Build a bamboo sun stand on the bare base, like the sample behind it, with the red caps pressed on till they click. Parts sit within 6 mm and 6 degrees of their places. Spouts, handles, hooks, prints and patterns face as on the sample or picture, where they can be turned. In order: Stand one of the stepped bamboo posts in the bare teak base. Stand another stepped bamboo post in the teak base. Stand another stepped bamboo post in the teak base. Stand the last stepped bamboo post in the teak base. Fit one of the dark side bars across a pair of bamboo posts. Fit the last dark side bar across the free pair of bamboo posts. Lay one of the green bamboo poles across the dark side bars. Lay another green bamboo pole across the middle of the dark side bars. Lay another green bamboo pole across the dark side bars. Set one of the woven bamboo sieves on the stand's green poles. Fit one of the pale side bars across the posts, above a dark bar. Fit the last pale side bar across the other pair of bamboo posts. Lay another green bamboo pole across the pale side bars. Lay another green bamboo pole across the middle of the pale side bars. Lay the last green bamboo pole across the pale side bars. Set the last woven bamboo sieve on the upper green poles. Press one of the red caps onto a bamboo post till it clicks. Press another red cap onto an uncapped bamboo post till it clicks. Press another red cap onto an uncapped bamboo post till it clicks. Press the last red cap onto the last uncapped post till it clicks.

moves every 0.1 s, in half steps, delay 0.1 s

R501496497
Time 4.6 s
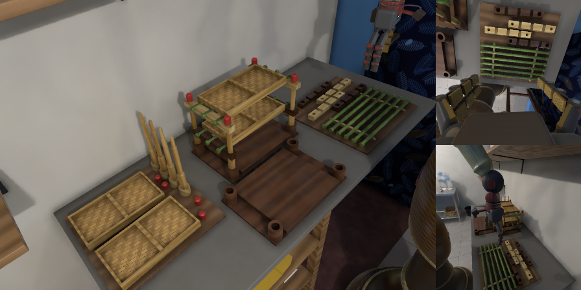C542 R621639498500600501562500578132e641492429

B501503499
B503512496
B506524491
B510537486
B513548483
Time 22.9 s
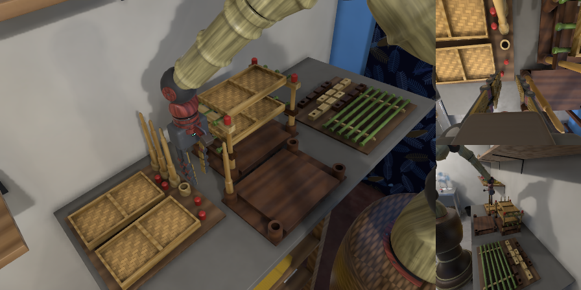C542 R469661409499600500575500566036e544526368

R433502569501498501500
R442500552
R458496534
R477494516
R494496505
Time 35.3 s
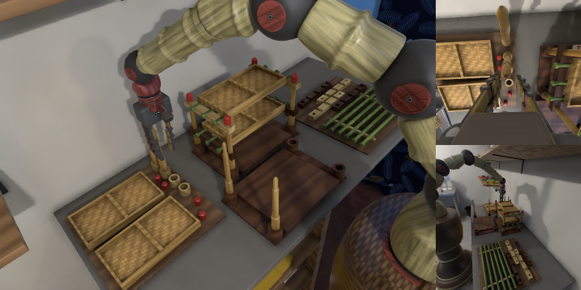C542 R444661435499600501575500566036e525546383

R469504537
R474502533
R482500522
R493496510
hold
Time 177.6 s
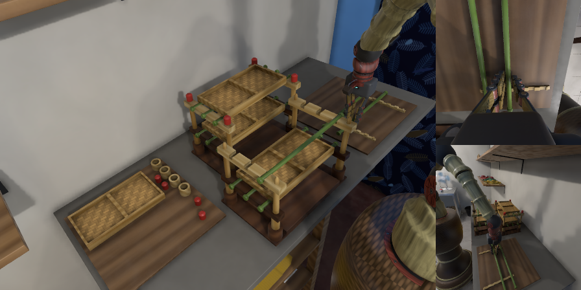C542 R609694492500600501567500426018e603549418

hold
hold
hold
hold
hold
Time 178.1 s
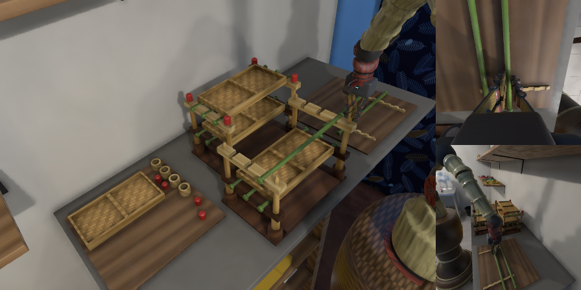C542 R609694492500600501567500426011e603549419

R500486497
R500468497
R496440496
R492412491
R485392481
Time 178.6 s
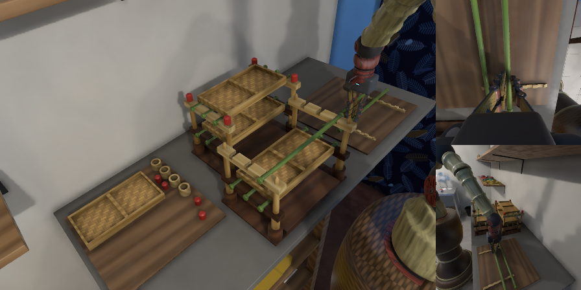C542 R609688492500600501567501426010e603546416

R475386471
R466388461
R459392456
R455398452
R448402448
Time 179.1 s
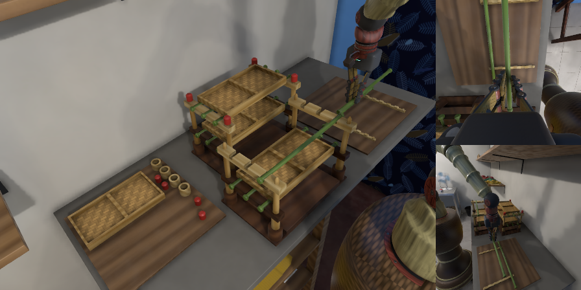C542 R602662485500600502567501426010e599530400

R444406443
R440410439
R437420433
R431428427
R426440424
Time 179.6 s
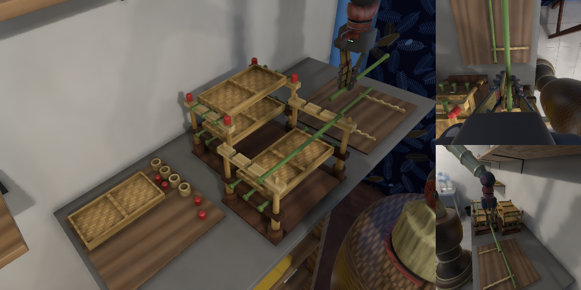C542 R588640471501600502567501426010e594518380

R420450421
R417464418
R415474415
R415482413
R413486414
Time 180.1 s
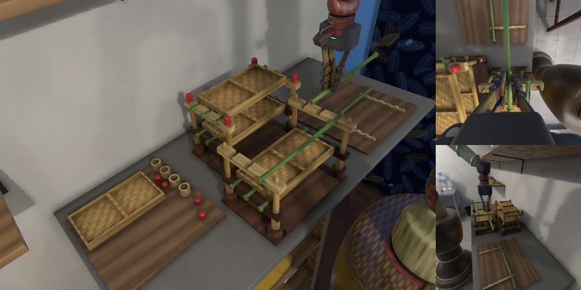C542 R569629452501600502567501426010e591511361

R413492414
R415496415
R415502415
R413506417
R413514417
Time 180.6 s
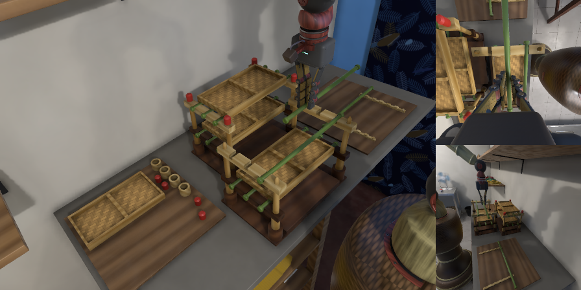C542 R547628431501600502567501426010e591509349

R415522418
R420528421
R426534427
R438532440
R456526456
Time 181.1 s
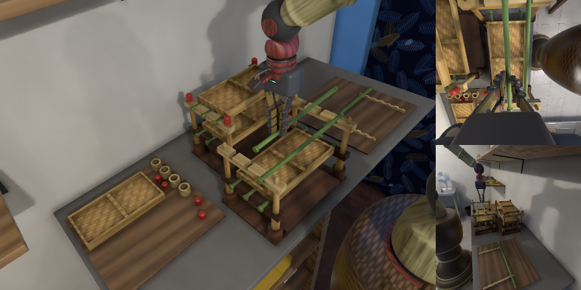C542 R526634412501600501567500426010e588510347

R477514475500502503500
R493506490
hold
R503498500
hold
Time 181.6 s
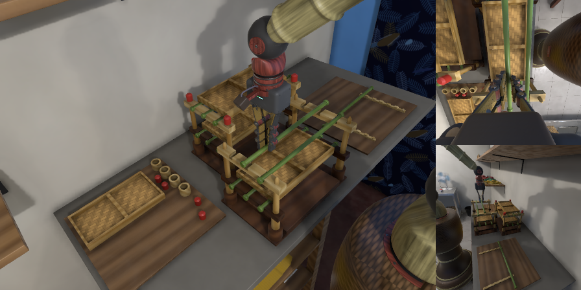C542 R520638406500600501566501425010e586511348

hold
hold
R506498500
hold
hold
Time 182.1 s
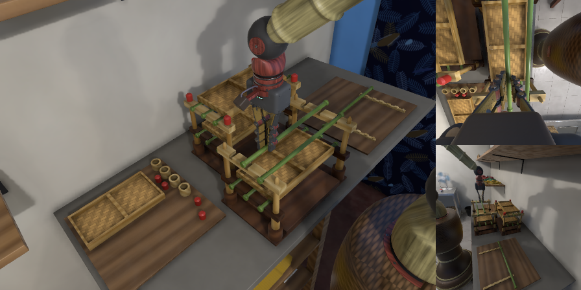C542 R520638406500600501567501425010e586511348

hold
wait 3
R503508503
R504518504
R504522504497500500500
R503518503499500501510
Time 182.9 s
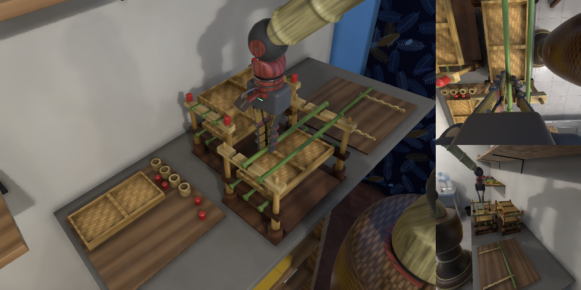C542 R520640406500600501566501425010e585511349

R503508500500500500508
hold
hold
hold
hold
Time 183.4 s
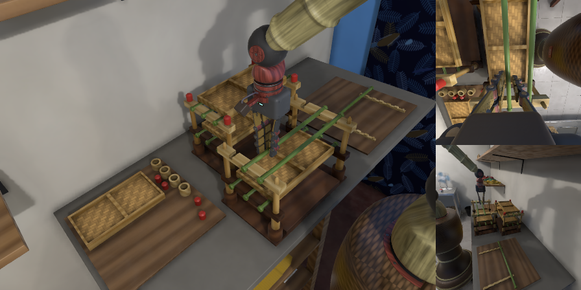C542 R520643406500600500566500425018e583512350

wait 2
R503478500500500500506
R504456502
R511434509
R523430522
R541438546
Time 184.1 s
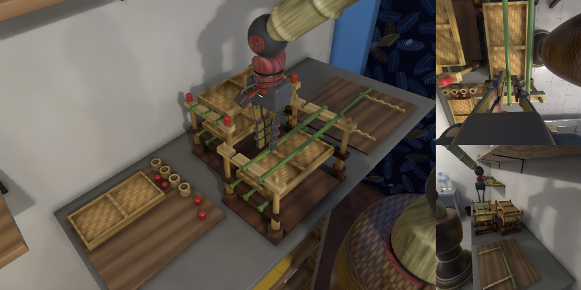C542 R521636407500600500567500425019e586510348

R559454568500500500493
R571474584
R579488590
R581500591
R581506591
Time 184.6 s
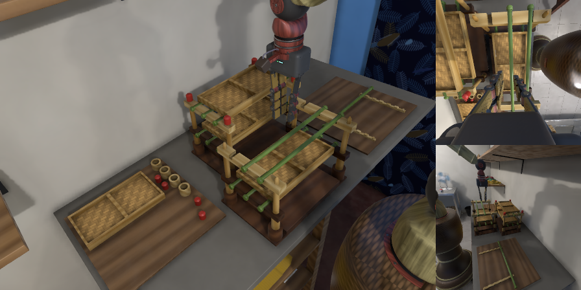C542 R534626424499600500567501425023e589509349

R581512592501500499500
R579518593
R578524591
R577528590
R575534589
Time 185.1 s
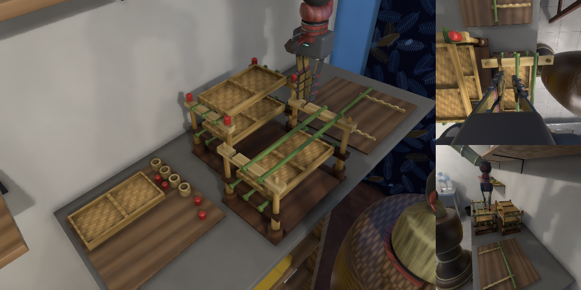C542 R554629447499600500567500425017e588511361

R574542587
R571550584
R570556583
R567562580
R564568577
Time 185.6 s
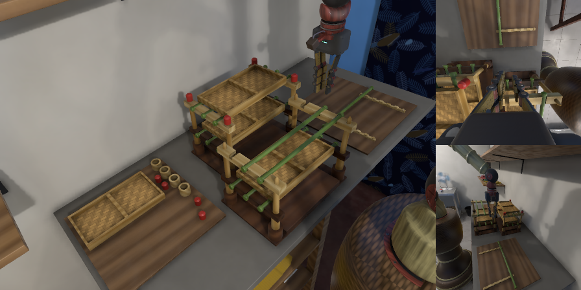C542 R571640469499600500566500425017e589518380

R562570574
R560572572
R557576570
R555580570503498500500
R552584567
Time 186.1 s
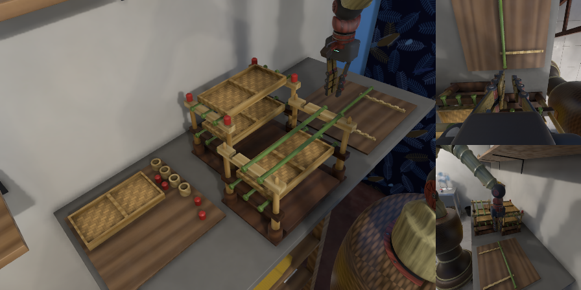C542 R587658488499600500566500425017e593530401

R549588561
R541590549
R531588539503500497500
R516572520
R504550507
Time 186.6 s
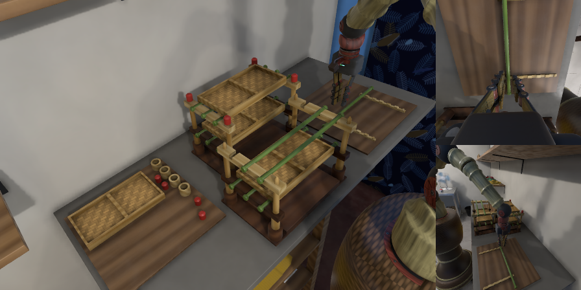C542 R598679503499600500567500426017e598547419

R499522499
R499506496
hold
hold
hold
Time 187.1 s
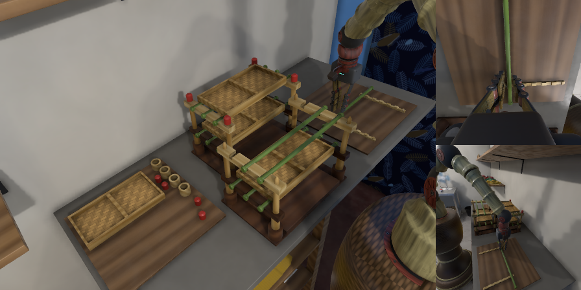C542 R599686504500600501567500426017e598551422

hold
hold
R497496494
hold
hold
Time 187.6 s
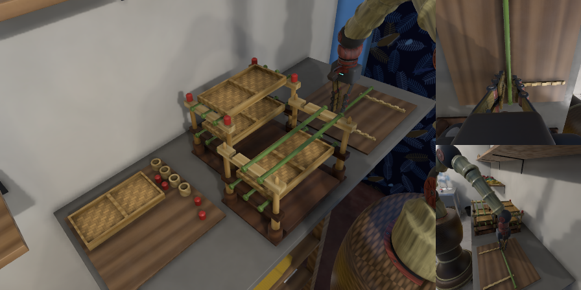C542 R599687504500600501567500426017e598551422

hold
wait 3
R499508496
R500518494
R500524494
R501520499
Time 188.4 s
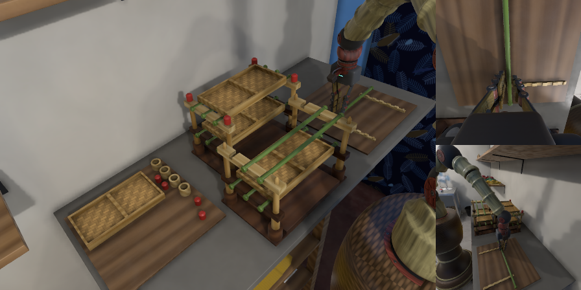C542 R599689503500600500567500426017e598552423

R500516497
R502514496
R500506497
hold
hold
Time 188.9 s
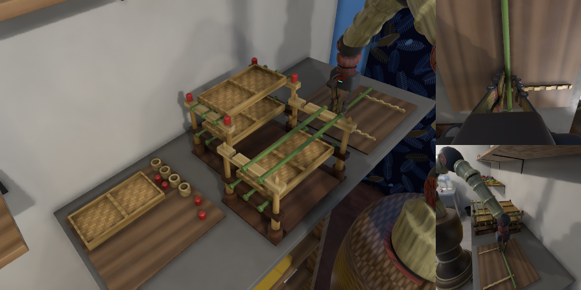C542 R599694503500600500567500426017e598554424

R500496497501500501483
hold
hold
hold
hold
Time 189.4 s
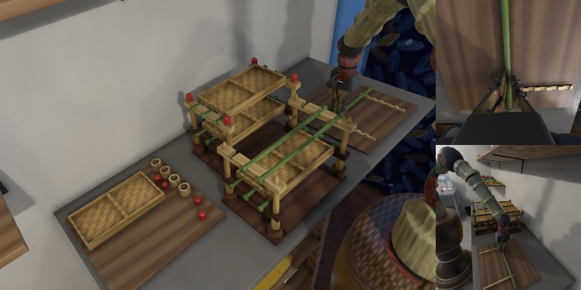C542 R599694503500600501567501426011e598554424

hold
hold
hold
R500486497
R500468497
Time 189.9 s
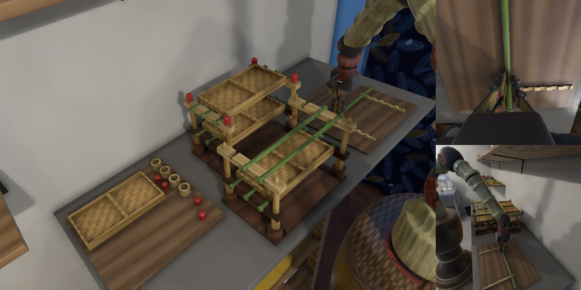C542 R599694503500600501567501426010e598554424

R497438494
R493410490
R485390481
R477386470499498499500
R470390460
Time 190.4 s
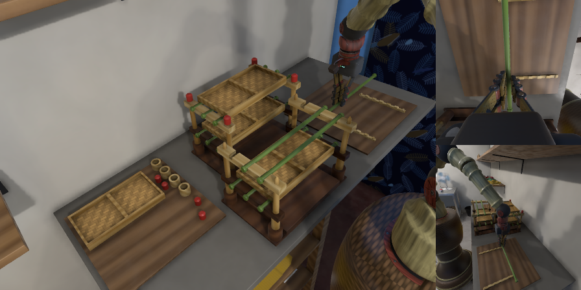C542 R597675501500600502567502426010e597545417

R462394454
R456398448
R452400443
R449406438499498501500
R445410433
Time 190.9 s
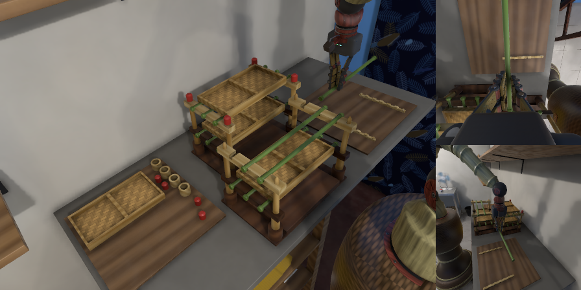C542 R587650489500600502568501427010e593528400

R440420430
R433426426
R427440423
R422450420
R419464417
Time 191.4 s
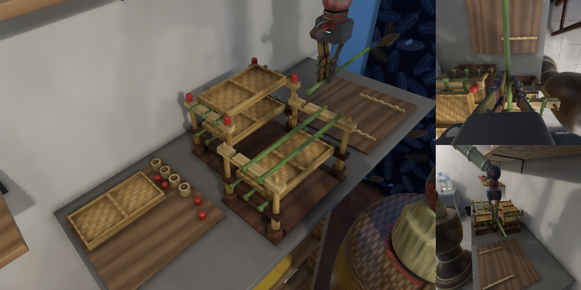C542 R571633471500600502568501427010e589517380

R415472415
R413480414497502500500
R412486415
R412492418499502501500
R412496418
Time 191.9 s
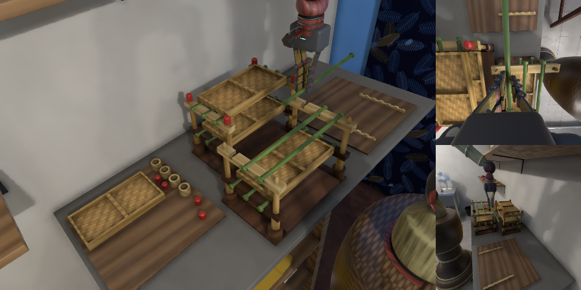C542 R550628451501600501568500426010e586512365

R412500418
R412506415499502501500
R412514418
R413522420
R417528424
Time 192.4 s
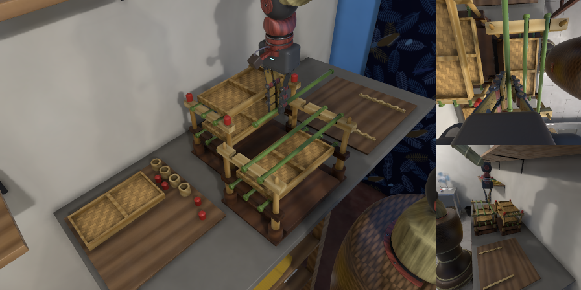C542 R528630431501600501567501426010e583511357

R424534428
R437534442
R456526459
R478516477
R493506490
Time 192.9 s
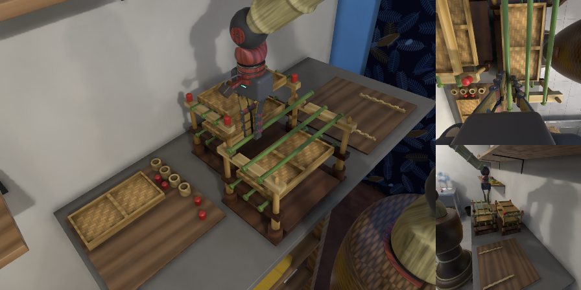C542 R511637417500600501567501426010e577512356

hold
hold
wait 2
R503498500
R506498500
hold
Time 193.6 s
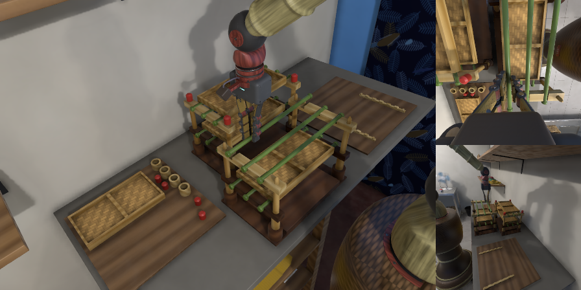C542 R511638416500600500567501426010e577513357

hold
hold
hold
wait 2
R503508503
R503518506
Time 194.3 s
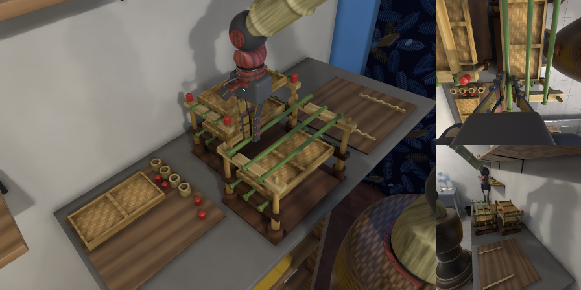C542 R511638416500600500567501426010e577513357

R503522506
R501516504501502501510
R503508500501502501509
hold
hold
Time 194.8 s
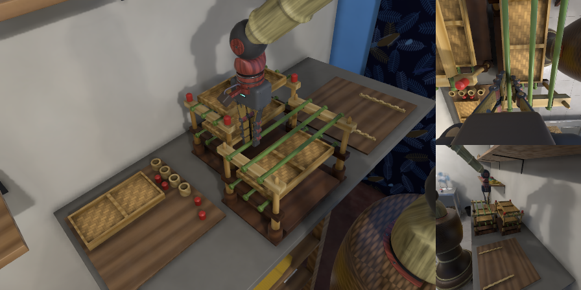C542 R511643417499600501566501425011e575514359

hold
hold
hold
R503496500
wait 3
R503478500500500500505
R501458499500498500500
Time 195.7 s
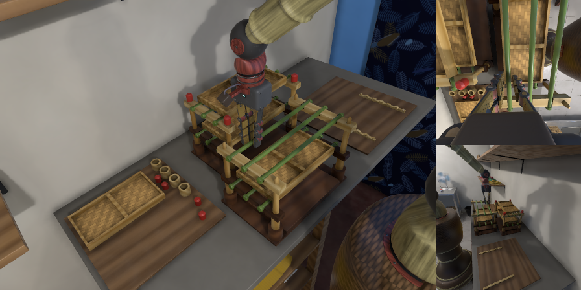C542 R511643417499600501566501425019e575514358

R492438500500494500500
R475434499500488500507
R446444501500476500500
R419462502500468500500
R401484500499462499500
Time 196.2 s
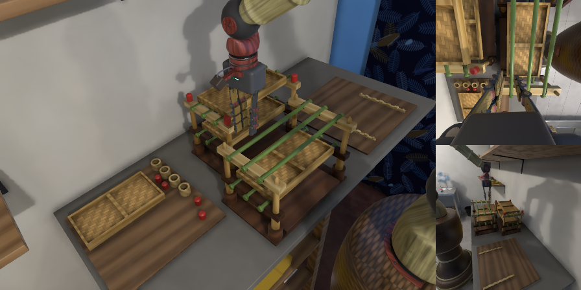C542 R505630417499600501572501431026e576512356

R394498498500460500500
R395514497499458501500
R400526493500458503500
R403536490500460503500
R403542490500460503500
